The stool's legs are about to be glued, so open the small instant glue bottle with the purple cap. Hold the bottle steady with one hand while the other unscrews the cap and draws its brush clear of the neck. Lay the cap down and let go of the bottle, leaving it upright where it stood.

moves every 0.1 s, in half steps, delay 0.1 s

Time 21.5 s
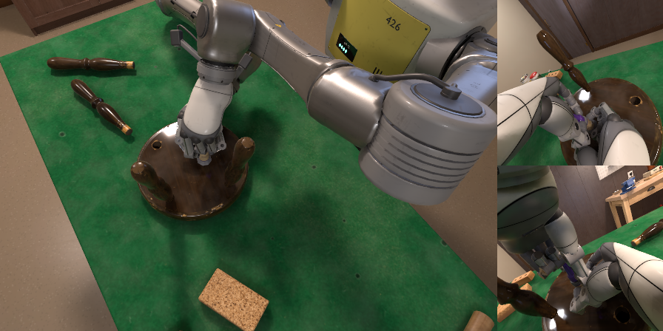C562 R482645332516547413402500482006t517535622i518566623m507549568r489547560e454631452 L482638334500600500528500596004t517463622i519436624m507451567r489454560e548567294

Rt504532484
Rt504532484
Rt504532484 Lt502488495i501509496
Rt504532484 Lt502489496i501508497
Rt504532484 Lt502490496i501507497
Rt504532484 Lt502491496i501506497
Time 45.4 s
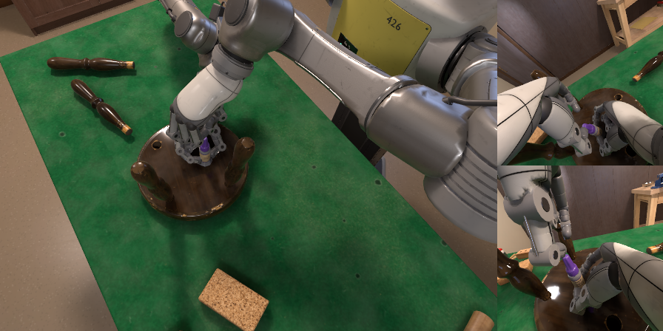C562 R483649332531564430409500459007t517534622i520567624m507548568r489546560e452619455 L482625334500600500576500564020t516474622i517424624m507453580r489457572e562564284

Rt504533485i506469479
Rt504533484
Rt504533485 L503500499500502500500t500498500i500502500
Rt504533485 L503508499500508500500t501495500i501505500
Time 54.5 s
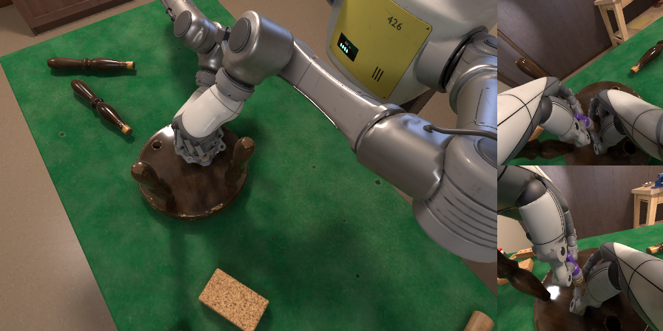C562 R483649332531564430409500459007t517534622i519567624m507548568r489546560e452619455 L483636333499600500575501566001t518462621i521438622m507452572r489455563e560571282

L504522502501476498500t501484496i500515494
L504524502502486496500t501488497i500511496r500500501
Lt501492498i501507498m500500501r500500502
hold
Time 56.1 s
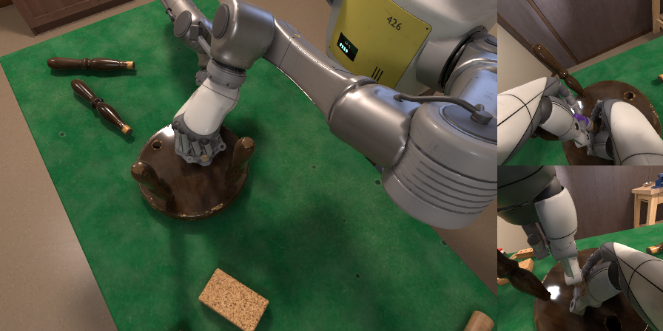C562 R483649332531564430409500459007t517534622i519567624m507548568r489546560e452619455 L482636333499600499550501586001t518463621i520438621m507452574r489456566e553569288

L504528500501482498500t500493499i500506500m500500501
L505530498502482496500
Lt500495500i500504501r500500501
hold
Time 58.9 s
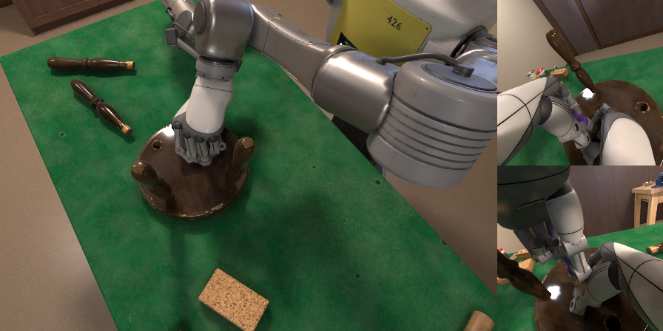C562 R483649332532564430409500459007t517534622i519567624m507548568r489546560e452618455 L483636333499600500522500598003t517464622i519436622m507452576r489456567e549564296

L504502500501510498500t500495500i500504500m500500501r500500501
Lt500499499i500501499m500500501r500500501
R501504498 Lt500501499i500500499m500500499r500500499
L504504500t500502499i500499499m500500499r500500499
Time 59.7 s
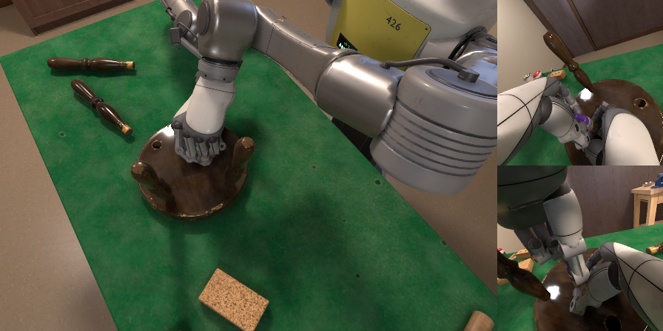C562 R483649332531564430409500459007t517534622i519566624m507548568r489546560e452617455 L483636333500600500526500597006t517466621i519434622m507453575r489456567e550563295

Lt499509501i499493501m500500503r500500503
Lt499509501m500500504
L502500501t498508501i499498501r500500503
Lt499507501
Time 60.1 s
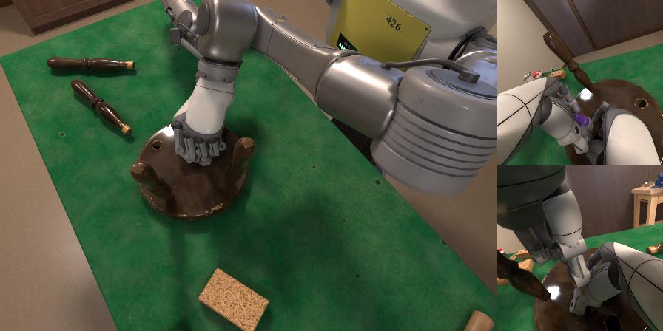C562 R483649332531564430409500459007t517534622i519566624m507548568r489546560e452617455 L483636333500600500526500597016t516472622i518427623m507453579r489456570e550563295

L502498501500502500500
L502494501500514500500t499505500
L502488501500528500500
L502484501499534502500t500501500
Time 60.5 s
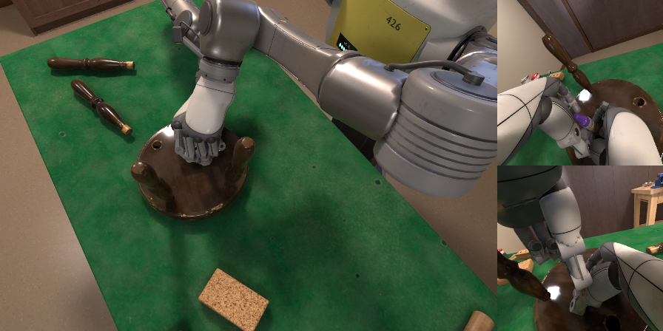C562 R483649332531564430409500459007t517534622i519566624m507548568r489546560e452617455 L483635333500600500535499594022t515478622i517427624m507453580r489456571e552563293

L501484498499534502500t501496500
L501486498500534500500t501495500
L501486498500534500500
L503484499500536500500t500498500
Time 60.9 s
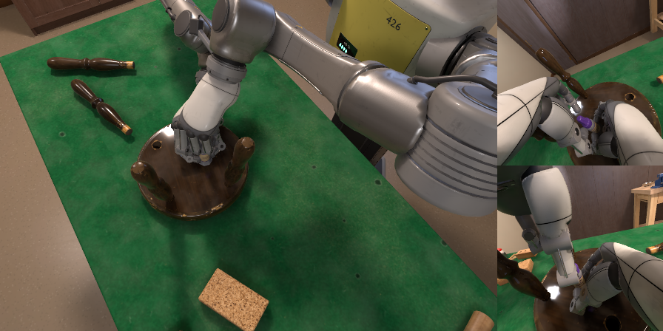C562 R483649332531564430409500459007t517534622i519566624m507548568r489546560e452617455 L483632333500600500557500582018t516474622i517427624m507453580r489456571e557563289

Rt507533483 L503484499502536501500
L501484498502534501500t500499500e531500477
L501484498500532500500
L503488499500520500500
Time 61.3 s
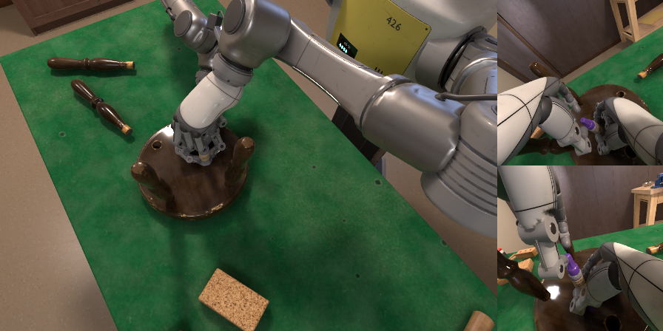C562 R483649332531564430409500459007t517534622i519567624m507548568r489546560e452617455 L483629333500600500576500565017t516473622i517427624m507453580r489456571e563563284

L503496499
hold
hold
L502488501
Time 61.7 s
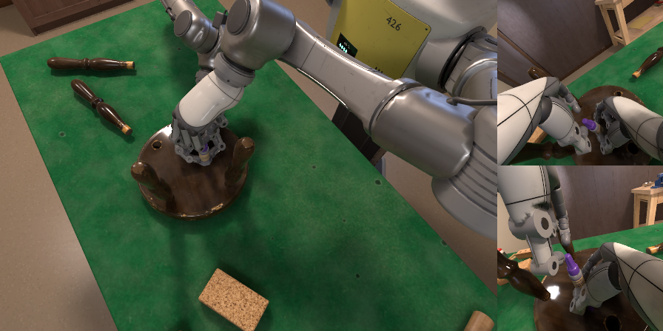C562 R483649332531564430409500459007t517534622i519567624m507548568r489546560e452617455 L483628333500600500578500563017t516472622i517427624m507453580r489456571e564563284

L502478501
L502482501
L502492501
hold
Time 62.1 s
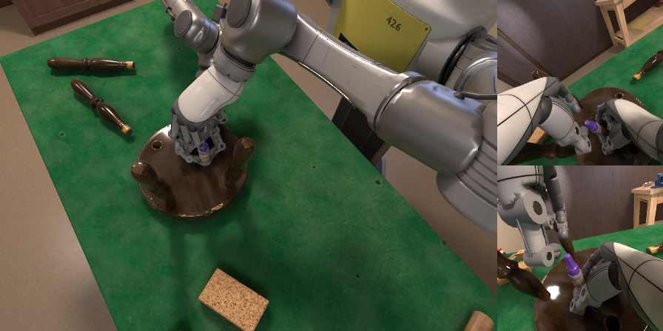C562 R483649332531564430409500459007t517534622i519567624m507548568r489546560e452617455 L483625333500600500578500563017t516472622i517427624m507453580r489456571e564562284

hold
Li500499500
Lt499503503i499495504
Lt497513510i498483511
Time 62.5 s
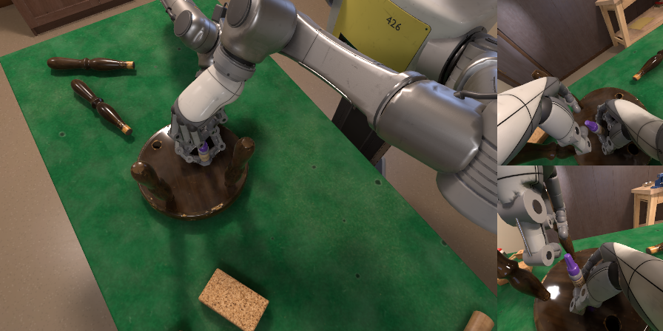C562 R483649332531564430409500459007t517534622i519567624m507548568r489546560e452617455 L483625333500600500578500563018t516473623i517425625m507453580r489456571e564562284

Lt495526512i499471511
Lt494530507i500470505
Lt496524500
Li501492498
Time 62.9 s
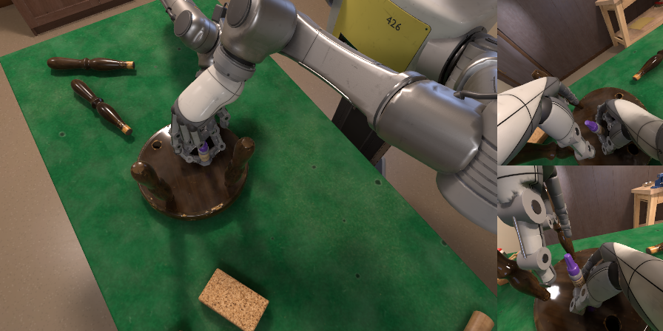C562 R483649332531564430409500459007t517534622i519567624m507548568r489546560e452617455 L483625333500600500578500563067t509505634i516390635m507453580r489456571e564562284

hold
hold
L501500498500504500500t501496501i499500500
Lt501492501i499503500
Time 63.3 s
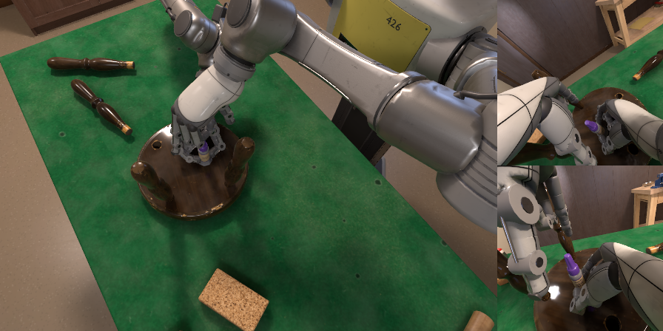C562 R483649332531564430409500459007t517534622i519567624m507548568r489546560e452617455 L483625333500600500578500562070t509509633i516392636m507453580r489456571e565562284

L503498499500506500500t502489501i500506500
L502498501500506500500t502489500i501509500
L502498501500506500500t502490500i501509500
L503500499502504501500t502490500i500510500
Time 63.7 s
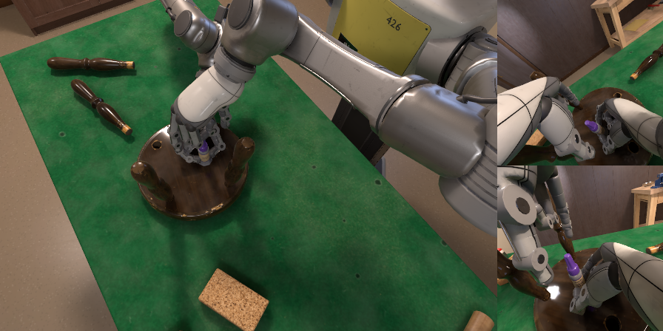C562 R483649332531564430409500459007t517534622i519567624m507548568r489546560e452617455 L483625333501600500581500559051t511495634i517402636m507453580r489456571e565563283

L503500499502506501500t502490500i500510500
L501500498500506500500t502489500i500510500
L500498500500506500500t502490500i500510500
L502498501500504500500t501491500i499511499
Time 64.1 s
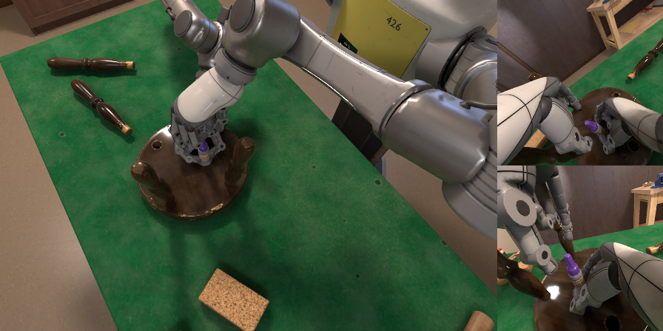C562 R483649332531564430409500459007t517534622i519567624m507548568r489546560e452617455 L483625333500600500583500556032t513482634i517415636m507453580r489456571e566563282

L503500499500504500500t501493500i499511499
L503500499500506500500t501493500i500505500
L503500499500506500500t501493500i500504500
L502498501499506502500t500498500i500504500
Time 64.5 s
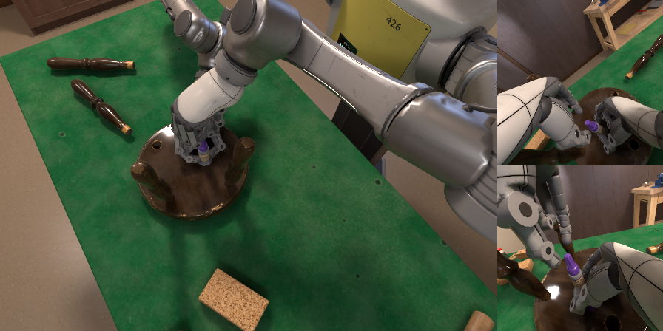C562 R483649332531564430409500459007t517535622i519567624m507548568r489546560e452617455 L483625333500600500585500553018t515473634i516424635m507453580r489456571e567564281

L500498500500506500500t500497500
L500500500500506500500t501491498i502511498m500500499r500500499
L501500498500504500500t500500501i500501500m499500501r500501500
L503498499500506500500t500496499i500504499m499500500
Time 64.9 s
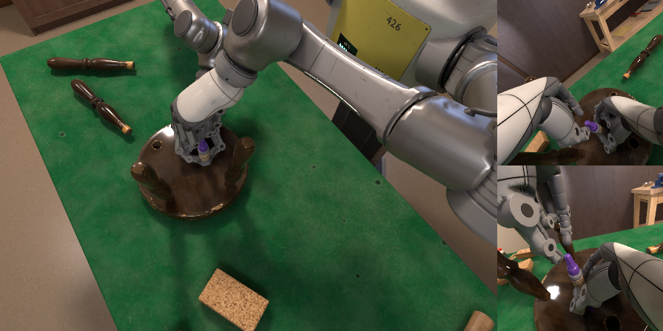C562 R483649332531564430409500459007t517535622i519567624m507548568r489546560e452617455 L483625333500600500587500549008t516467633i517432634m507453579r489456571e567564281

L503498499502506501500t499503501i499496501m500500501r500500501
L502498501502506501500
L502500501500506500500
hold
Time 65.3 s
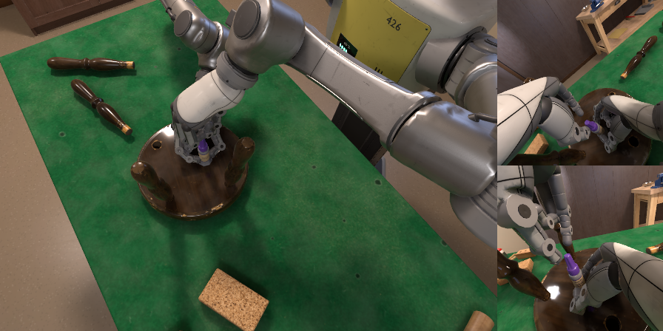C562 R483649332531564430409500459007t517535622i519567624m507548568r489546560e452617455 L483625333500600500589500545013t515470634i516429635m507453580r489456572e568565280

L503498499500504500500
L503498499500506500500
L502498501500506500500
L500500500500506500500
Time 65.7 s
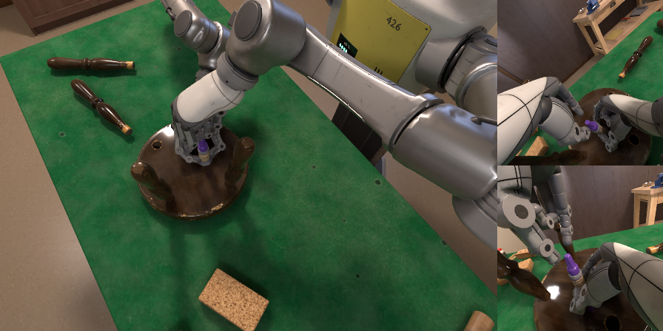C562 R483649332531564430409500459007t517535622i519567624m507548568r489546560e452617455 L483625333500600500591500542013t515470634i516429635m507453580r489456572e569565279

hold
hold
hold
L502508501t501497500i500503500
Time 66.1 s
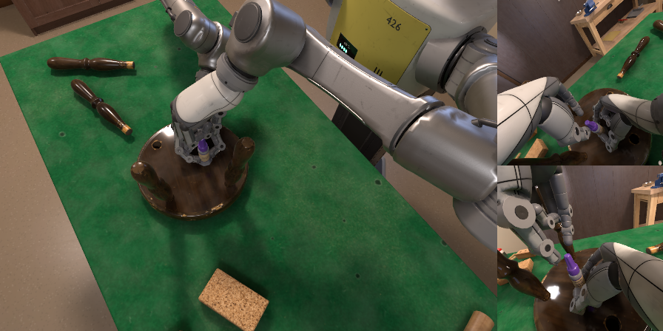C562 R483649332531564430409500459007t517535622i519567624m507548568r489546560e452617455 L483625332500600500591500541013t515470634i516429635m507453580r489456572e569565279

L502518501t500494499i500504499r500500499
L501522503t502483495i502514496m500500497r500500497
L501522503t500499500i500501500m499500500r500501500
L502522501t500495499i501505499m500500499r500500499
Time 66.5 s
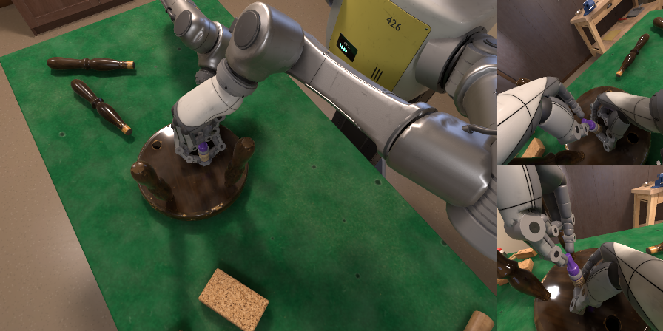C562 R483649332531564430409500459007t517535622i519567624m507548568r489546560e452617455 L483629333500600500591500541000t517460632i517437633m507453579r489457570e568568278

L502522501t500491497i501509497m500500497r500500497
L500514500t500490497i501510497
Lt500494498i501506498m500500497r500500497
Lt499497500i500503500m500500497r500500497
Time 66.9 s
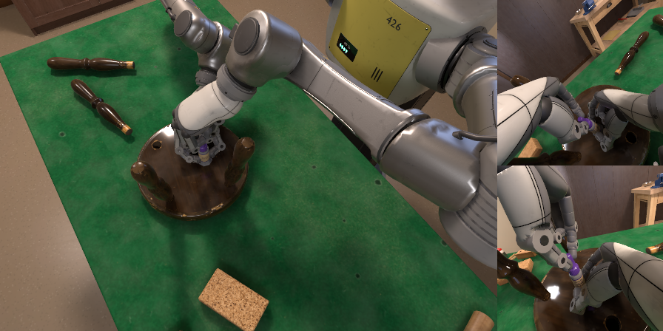C562 R483649332531564430409500460007t517535622i519567624m507548568r489546560e452617455 L482631333500600500591500541000t517460633i517437634m507452576r489457567e567569278

Lt499499500i500501500m500500497r500500497
Lt499499500m500500497r500499497
Lt500494498i501506498m500500497
Lt500490497i501509497m500500497r500499498
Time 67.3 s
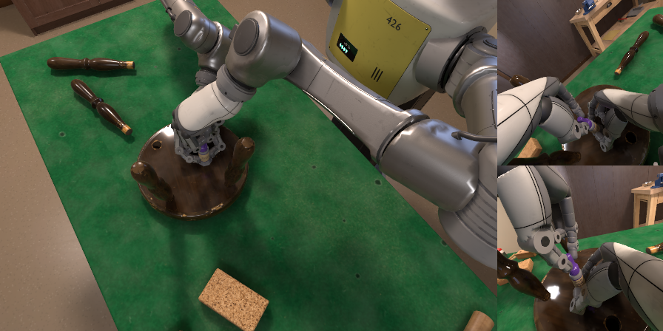C562 R483649332531564430409500459007t517535622i519567624m507548568r489546560e452617455 L482632333500600500591500541000t517461633i517437634m507452572r489456563e567570278

Lt500490497m500500497r500499498
Lt500490497m500499497
Lt500490497r500499499
L503504499t500490497i501509497r500499499
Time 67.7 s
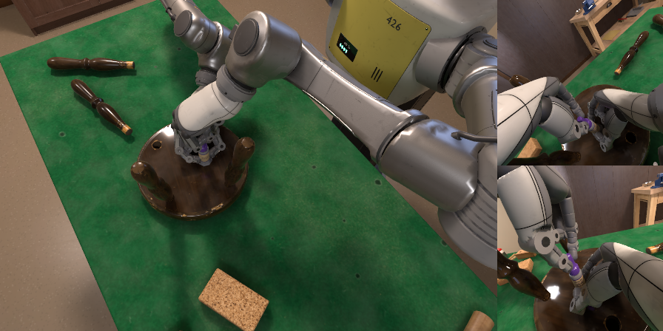C562 R483649332531564430409500459007t517535622i519567624m507548568r489546560e452617455 L482632333500600500591500541000t517460633i517437634m507451568r489455561e567570278

Lt500490497e500498500
Lt500490497
Lt500490497
Lt500487495i502512496
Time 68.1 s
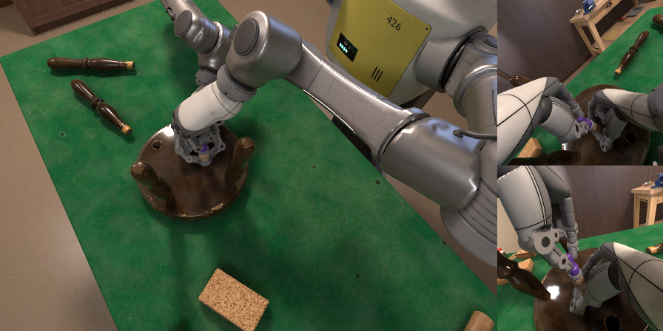C562 R483649332531564430409500459007t517535622i519567624m507548568r489546560e452617455 L482632333500600500591500541000t517460633i517437634m507451568r489454561e567569278

L503506499t502477490i504522491
L503510499t502473488i505526488
L503512499t502473487i505527487
L503514499t502473488
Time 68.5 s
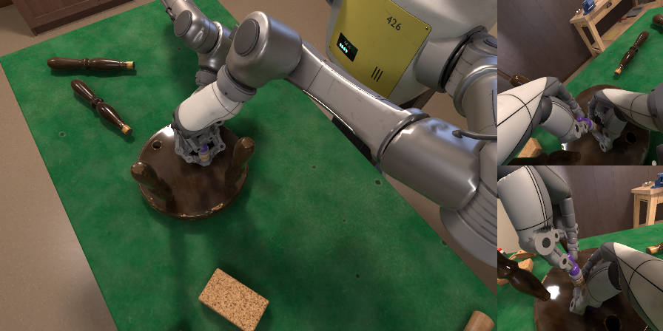C562 R483649332531564430409500459007t517535622i519567624m507548568r489546560e452617455 L482632333500600500591500541000t517459633i518438634m507451568r489454561e567569278

Lt502473488
Lt502473488
Lt502473488
Lt502473488
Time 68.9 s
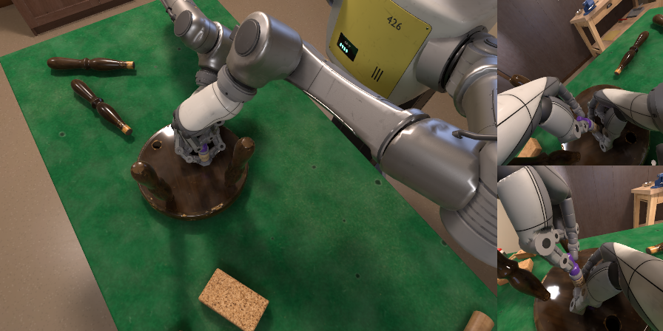C562 R483649332531564430409500460007t517535622i519567624m507548568r489546560e452617455 L482632333500600500591500541000t517459633i518438634m507451568r489454561e567569278

Lt503468484i505531484
L503518499t505462478i507537478
L503520499t505461478i507538477
L503524499t505461477
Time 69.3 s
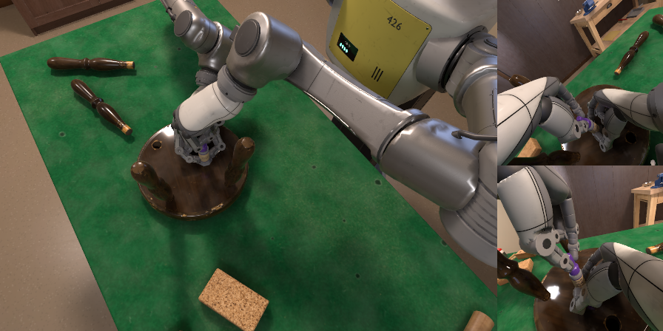C562 R483649332531564430409500460007t517535622i519567624m507548568r489546560e452617455 L482632333499600500591501541000t517458632i518438634m507451568r489454561e567569278

L502526496t505462478
Lt505462478
Lt505462478
Lt505462478
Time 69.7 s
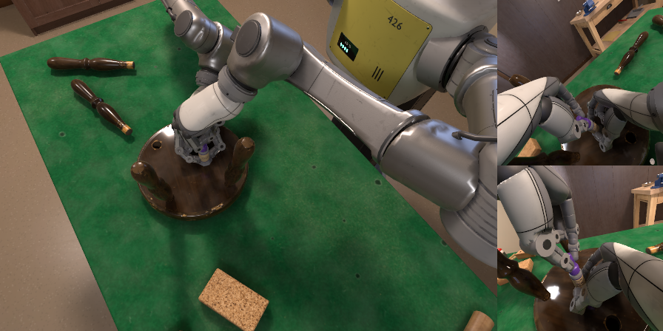C562 R483649332531564430409500460007t517535622i519567624m507548568r489546560e452617455 L482632333499600499591501540000t517458632i518437633m507451568r489454561e567570278

Lt505462478
Lt505462478
L501518498t505462478
L501512498t505462478
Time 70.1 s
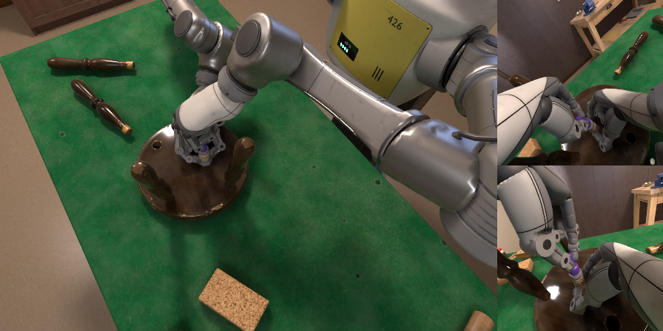C562 R483649332531564430409500460007t517535622i519567624m507548568r489546560e452617455 L482632333499600500591501541000t517458632i518438634m507451568r489454561e567570278

L503506499t505462478
R501506498 L504500497t503470485i505530484
L503500499t501489496i502511496
R503508499 L503500499t500501500i499500500
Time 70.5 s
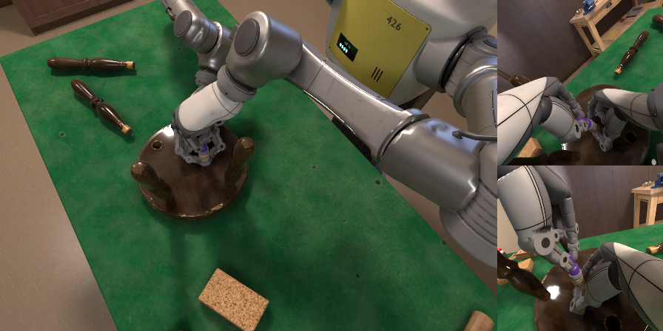C562 R483649332531564430409500459007t517535622i519567624m507548568r489546560e452617455 L483632333500600500591500541000t517459632i518437634m507451568r489454561e567569278

R503510499 Li499499500
hold
R501512498 Lt500500499i501500500
Lt500502500i501498500
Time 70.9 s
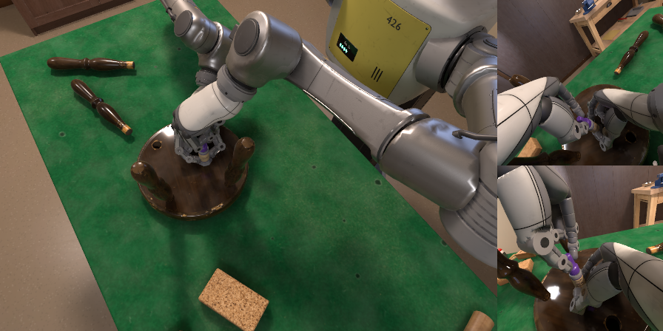C562 R483649332531564430409500459007t517535622i519567624m507548568r489546560e452618455 L483632333500600500591500541002t517461632i518435634m507451568r489454561e567569278

R501514498 Lt499508500i500494500m500501503r500501503
Lt498509501i498491501m500501506r500501506
R501516498t504532484 L500506500t499507501i498492501m500500506r500501506
Rt504532484 L500512500i499497501m500500507r500501506
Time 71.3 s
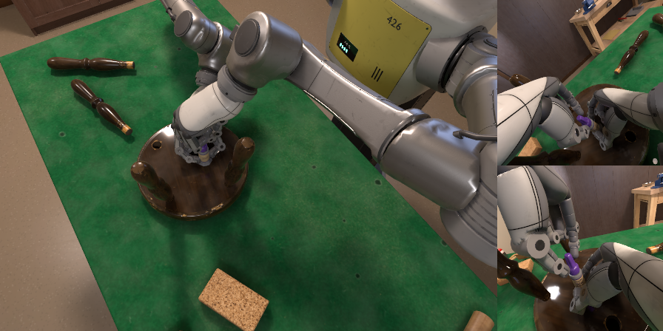C562 R483649332531564430409500459007t517535622i519567624m507548568r489546560e452618455 L483632333500600500591500541014t515469633i517426635m507452573r489455566e567569278

Rt504532484 L501516498t500501501i500501500m500501505r500501505
Rt504532484 L501514498t500501501i500503500m500501504
Rt504532484 Lr500501502
Rt504532484 Lm499500502
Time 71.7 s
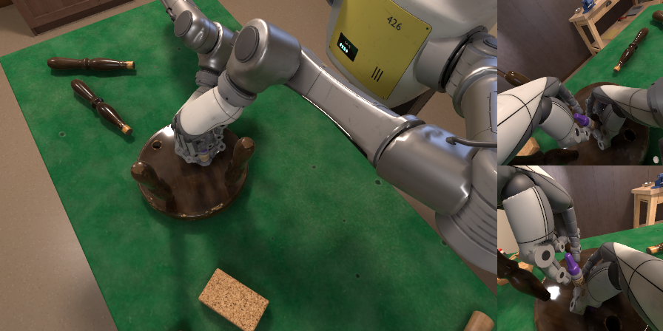C562 R483649332531564430409500459007t517535622i519567624m507548568r489546560e452618455 L483635333500600500591500541014t515471634i517427635m507453579r489456571e567571278

Rt504532484
Rt504532484
Rt504532484 Lt500498500
Rt504532484 L498500499t501495500i500504500
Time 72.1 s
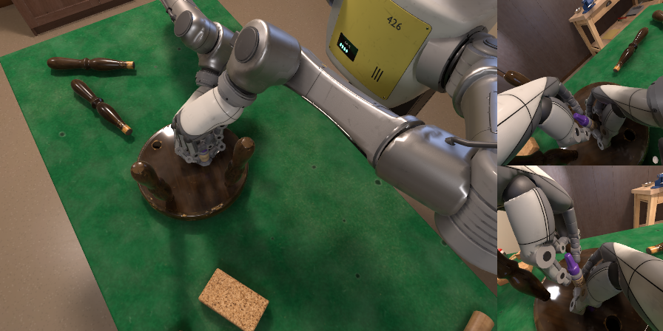C562 R483649332531564430409500459007t517535622i519567624m507548568r489546560e452618455 L483635333500600500591500541014t515471634i517428635m506453580r489457571e567571278

Rt504532484
Rt504532484 Lt501495500i500504500
Rt504532484 Lt501496500i500504500
Rt504532484 L501498498t501496500i500505500
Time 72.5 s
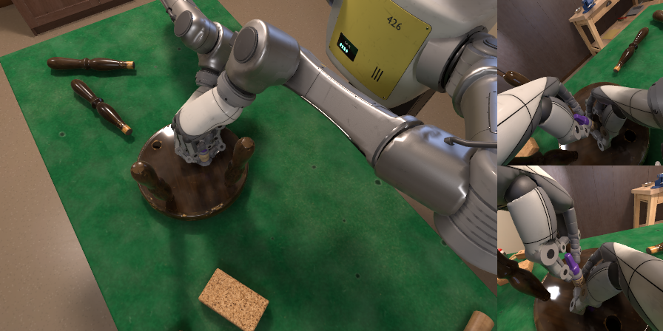C562 R483649332531564430409500459007t517535622i519567624m507548568r489546560e452618455 L483635333500600500591500541006t516465634i517431636m506453580r489457571e566571278

Rt504532484 Lt500500499i500501500
Rt504532484 Lt500495498i500506498m500500499r500500499
Rt504532484 L500500500t501489496i502511496m500500497r500500497
Rt504532484 Lt502482494i503518493
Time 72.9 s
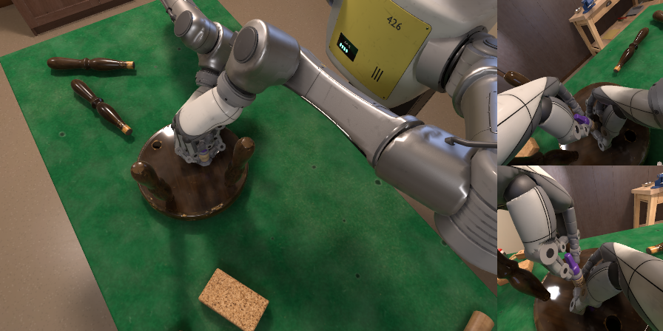C562 R483649332531564430409500459007t517535622i519567624m507548568r489546560e452618455 L482635333500600500591500541005t516464634i517433635m506453579r489457570e567571278

Rt504532484 Lt504469486i506530486m500500496r500500497
Rt504532484 Lt506456476i508541476r500500497
Rt504532484 Lt506457476i509541476m500500497r500500497
Rt504532484 Lt506458477m500500497r500500497
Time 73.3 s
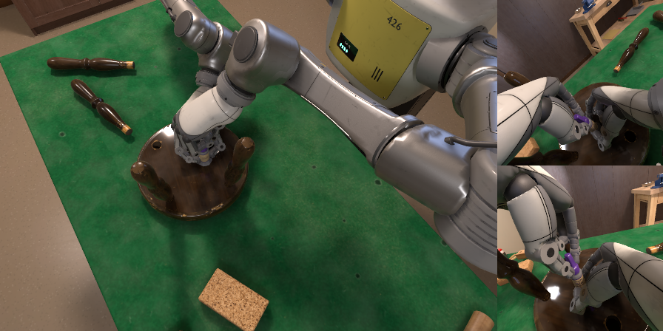C562 R483649332531564430409500460007t517535622i519567624m507548568r489546560e452618455 L483634333500600500591500541001t517461633i517434635m507453575r489457566e567571278

Rt504532484 Lt505459477i509542475m500500497r500499497
Rt504532484 Lt504462480i508540477m500500497r500499497
Rt504532484 Lt503467483i507536481m500500497
Rt504532484 Lt503471486i506531485m500500497r500499498
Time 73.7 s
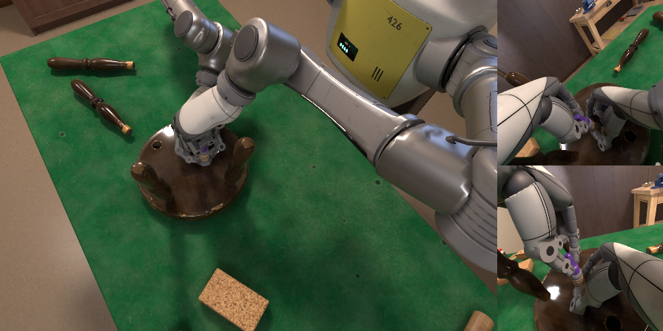C562 R483649332531564430409500460007t517535622i519567624m507548568r489546560e452618455 L482634333500600500591500541000t517460633i517435635m507453572r489456563e567571278

Rt504532484 Lt502476490i504526489m500499498r500498499
Rt504532484 Lt501480493i503520492m500499500r500499501
Rt504532484 L503504499500498500500t500486495i501515494m500500502
Rt504532484 L501504498500490500500t500491498i500510497m500501503r500501503
